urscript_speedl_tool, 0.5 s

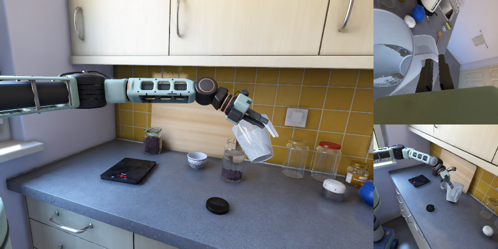R 263 111 548, 86 41 -28, 18 -79 -59, 10. Camera 374, 1 21 98, 100 -5 0

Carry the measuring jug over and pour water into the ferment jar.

speedl(in_tool([0.017, 0.009, -0.013, -0.10, 0.00, -0.10]), a=5)
rq_move(255)
